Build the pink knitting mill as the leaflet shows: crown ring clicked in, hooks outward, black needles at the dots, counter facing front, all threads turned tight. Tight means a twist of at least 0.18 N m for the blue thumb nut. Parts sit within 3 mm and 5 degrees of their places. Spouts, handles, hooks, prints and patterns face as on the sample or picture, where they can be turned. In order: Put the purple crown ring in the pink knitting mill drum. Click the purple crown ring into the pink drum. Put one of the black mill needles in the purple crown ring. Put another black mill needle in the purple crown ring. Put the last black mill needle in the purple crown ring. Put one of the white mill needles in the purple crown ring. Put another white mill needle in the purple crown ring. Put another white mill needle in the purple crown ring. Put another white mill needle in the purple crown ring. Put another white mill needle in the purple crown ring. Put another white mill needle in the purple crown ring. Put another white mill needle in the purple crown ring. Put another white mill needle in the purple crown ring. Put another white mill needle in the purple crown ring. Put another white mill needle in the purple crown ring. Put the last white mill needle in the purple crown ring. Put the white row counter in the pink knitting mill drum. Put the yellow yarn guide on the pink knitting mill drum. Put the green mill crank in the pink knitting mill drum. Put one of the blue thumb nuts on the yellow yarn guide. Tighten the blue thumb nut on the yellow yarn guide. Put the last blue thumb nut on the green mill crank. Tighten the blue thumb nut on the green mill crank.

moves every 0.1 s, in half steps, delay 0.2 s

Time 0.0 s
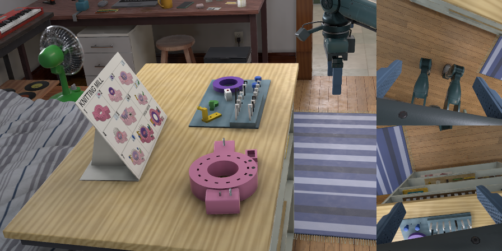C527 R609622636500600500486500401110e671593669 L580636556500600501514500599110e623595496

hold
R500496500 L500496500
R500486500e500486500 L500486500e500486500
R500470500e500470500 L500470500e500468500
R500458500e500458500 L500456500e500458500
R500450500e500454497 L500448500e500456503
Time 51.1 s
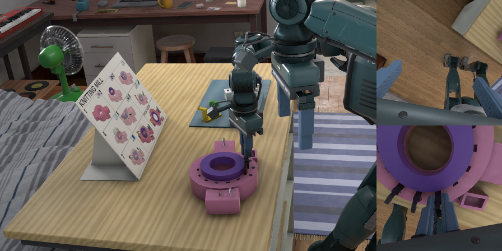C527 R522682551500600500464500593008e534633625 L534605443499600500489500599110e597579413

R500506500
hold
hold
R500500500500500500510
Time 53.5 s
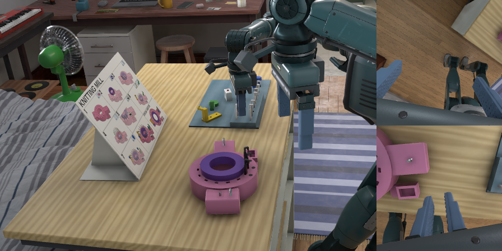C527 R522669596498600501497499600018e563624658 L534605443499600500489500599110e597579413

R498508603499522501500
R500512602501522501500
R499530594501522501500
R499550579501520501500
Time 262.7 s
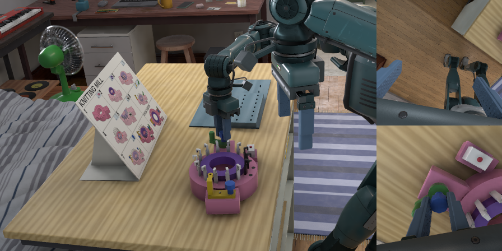C527 R507681578500600500558500418025e545629643 L534605443499600500489500599110e598579413

R500500500500610500500
R500500500500606500500
R500500500500582500500
R500500500500554500500
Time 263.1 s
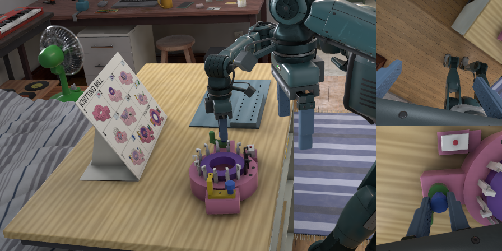C527 R507681578500600500497500400025e545630643 L534605443499600500489500599110e598579413

R500500500500540500500
R500500500500536500500e499496499
R500500500500536500500
R500500500500542500500
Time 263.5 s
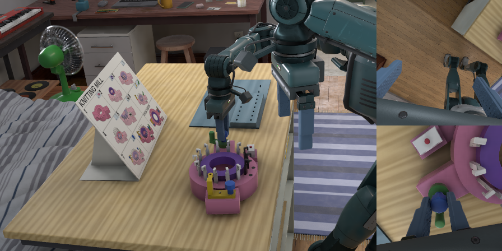C527 R507681578500600500454500411025e546631642 L534605443499600500489500599110e598579413

R500500500500568500500
R500500500500596500500
R500500500500608500500
R500500500500612500500
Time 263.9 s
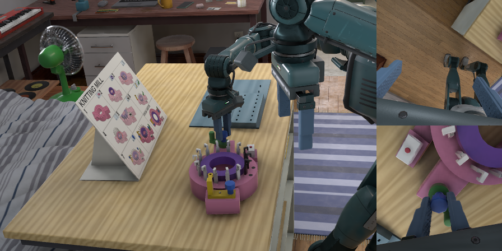C527 R507681578500600500417500444025e546631642 L534605443499600500489500599110e598579413

R500500500500610500500
R500500500500608500500
R499500499500582500500e499500499
R499500499500552500500
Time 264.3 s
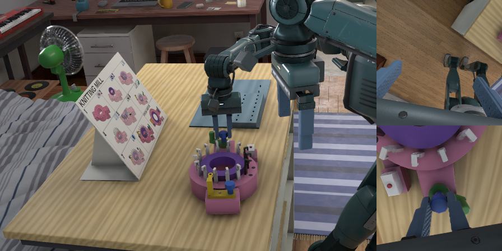C527 R507681578500600500403500522025e546633642 L534605443499600500489500599110e598579413

R500500500500540500500
R500500500500538500500
R500500500500536500500
R499500499500542500500
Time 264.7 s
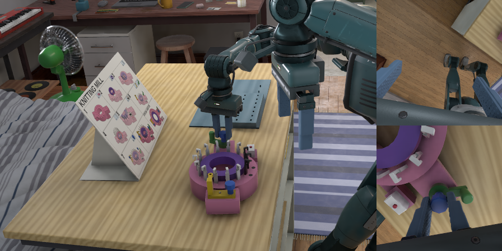C527 R507681578500600501414500551025e546633642 L534605443499600500489500599110e598579413

R499500499500568500500
R499500499499594501500
R500500500499608501500
R500500500500606500500
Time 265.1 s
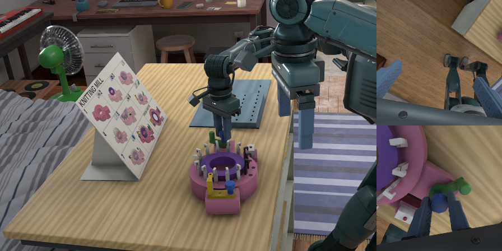C527 R507681578500600500452500588025e546634642 L534605443499600500489500599110e598579413

R499500499500582500500
R499500499499554501500
R499500499499540501500
R500500500500536500500
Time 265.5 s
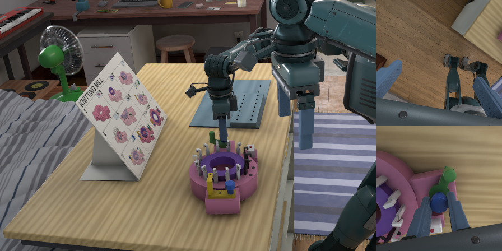C527 R507681578500600500508500600025e546635641 L534605443499600500489500599110e598579413

R500500500500536500500e502496504
R500500500500542500500
R500500500500568500500
R499502499500596500500
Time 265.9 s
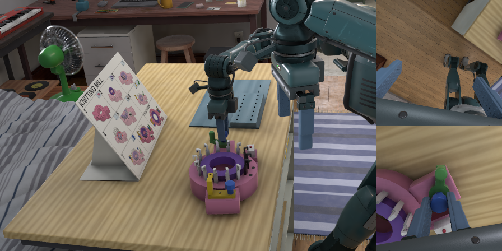C527 R507681578500600500536500593025e546636641 L534605443499600500489500599110e598579413

R500502500500608500500
R500502500500612500500
R500502500500612500500
R500502500500606500500
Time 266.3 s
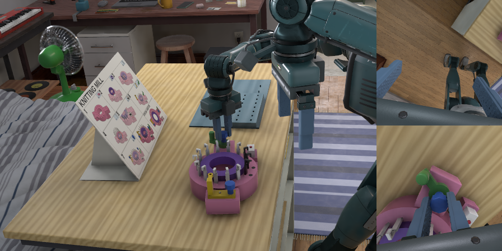C527 R507681578500600500587500548025e546637641 L534605443499600500489500599110e598579413

R500502500500566500500
hold
hold
hold
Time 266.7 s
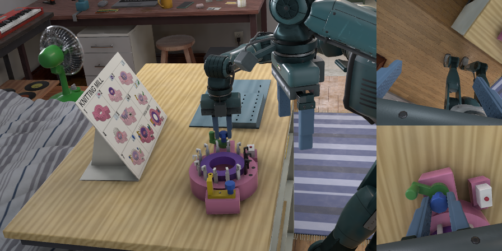C527 R507681578500600500599500490025e546639641 L534605443499600500489500599110e598579413

R500502500500454500510
R500502500500408500500
R500500500500388500500
R500498500500388500500e499484504
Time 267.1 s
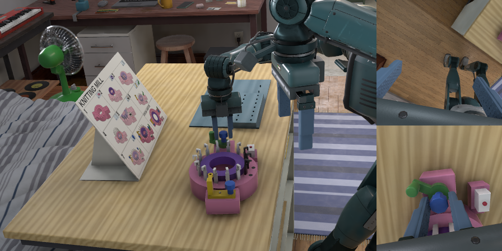C527 R507681578500600500599500513033e546639641 L534605443499600500489500599110e598579413

R500500500500390500500
R499500501499390501500
R500500500500386500500
R500498500500388500500
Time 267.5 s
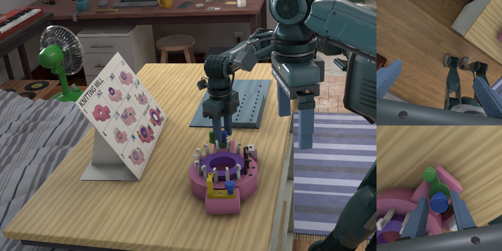C527 R507681578500600500558500582035e546636641 L534605443499600500489500599110e598578413

R499500499500388500500
R500500500500388500500
R500500500500388500500
R500500500500388500500
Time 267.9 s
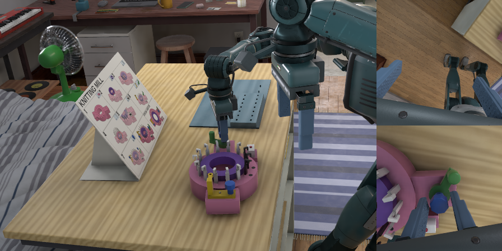C527 R507681578500600500468500595035e546635642 L534605443499600500489500599110e598578413

R500500500500388500500
R500500500500388500500
R500500500500388500500
R500500500500388500500e499488501
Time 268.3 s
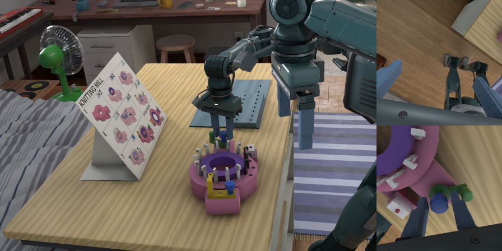C527 R507681578500600501413500549035e546634642 L534605443499600500489500599110e598578413

R500500500500388500500
R500500500500388500500
R500500500500388500500
R500500500500388500500
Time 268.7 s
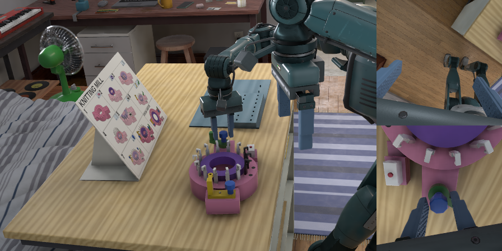C527 R507681578499600500405500468035e545632642 L534605443499600500489500599110e598578413

R500500500500388500500
R500500500500388500500
R500500500500388500500
R500500500501388499500
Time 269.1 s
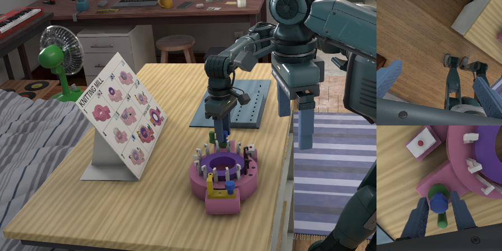C527 R507681578499600500470500405035e546631642 L534605443499600500489500599110e598578413

R500500500501388499500
R500500500500396500500
R500500500500434500500e500490503
R500500500500476500500
